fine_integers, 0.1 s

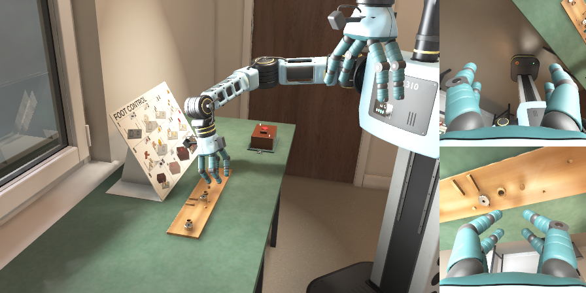R 536 -257 71, -17 21 -96, -81 -59 1, 31, tips 19 -24 131, 19 23 131, -19 24 131, -19 -24 131. L 469 187 452, 0 0 -100, 0 -100 0, 112, tips 19 66 131, 19 -66 131, -19 -66 131, -19 66 131. Base. Camera 1004 686 617, -41 -82 -39, -90 44 2
53556,-25714,7077,-26793,13572,3856,3111,1859,-2393,13115,1857,2338,13113,-1857,2353,13119,-1857,-2364,13113,46850,18680,45237,-31400,6,17,11170,1856,6610,13105,1857,-6607,13105,-1857,-6608,13104,-1857,6613,13102,0,0,0

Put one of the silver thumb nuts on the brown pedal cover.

57438,-22956,6499,-25032,15675,3886,3127,1859,-2405,13076,1857,2411,13037,-1857,2427,13043,-1857,-2414,13037,46841,18677,45237,-31403,5,40,11170,1856,6610,13105,1857,-6607,13105,-1857,-6608,13104,-1857,6613,13102,-9,-25,0
